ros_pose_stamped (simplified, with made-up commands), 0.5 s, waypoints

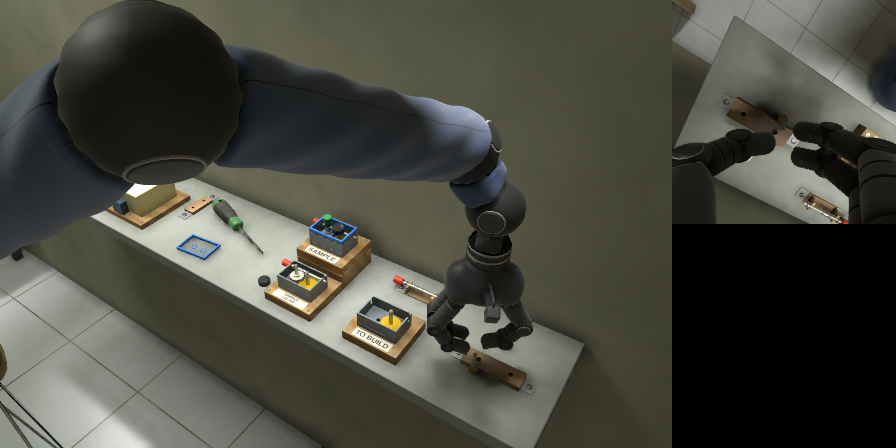R 597 -821 65, 0 0 -100, -48 88 0, 17, tips 0 -21 159, 15 19 160, -15 19 160. Base. Camera 0 -1021 758, 63 49 -60, 59 -81 -4
pose: {position: {x: 0.5971, y: -0.8212, z: 0.0649}, orientation: {x: 0.246, y: -0.969, z: 0.002, w: 0.001}}
gripper: {position: 0.0166}
thumb: {thumb_x: 0.0000, thumb_y: -0.0205, thumb_z: 0.1588}
index: {index_x: 0.0152, index_y: 0.0186, index_z: 0.1601}
middle: {middle_x: -0.0152, middle_y: 0.0186, middle_z: 0.1599}
base: {forward: 0.0000, left: 0.0000, turn_left: 0.000}

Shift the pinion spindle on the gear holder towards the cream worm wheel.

pose: {position: {x: 0.5987, y: -0.8233, z: 0.0378}, orientation: {x: 0.246, y: -0.969, z: 0.001, w: 0.002}}
gripper: {position: 0.0176}
thumb: {thumb_x: 0.0000, thumb_y: -0.0208, thumb_z: 0.1587}
index: {index_x: 0.0152, index_y: 0.0193, index_z: 0.1601}
middle: {middle_x: -0.0152, middle_y: 0.0184, middle_z: 0.1602}
base: {forward: 0.0000, left: 0.0001, turn_left: 0.000}
